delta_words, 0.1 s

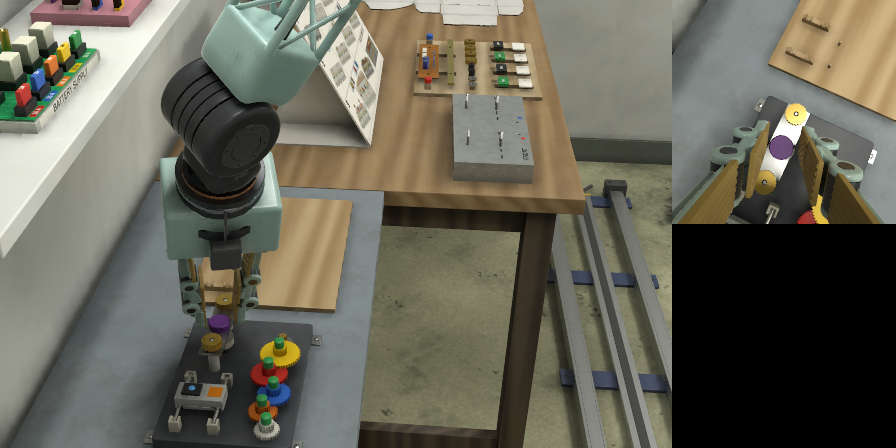R -145 677 897, -11 92 37, 98 3 21, 35. Base. Camera 759, 0 53 85, 100 0 0

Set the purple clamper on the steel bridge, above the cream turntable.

R right 7 up 16 near 2 tipnear 1 tipright 1 open 40 B500500500
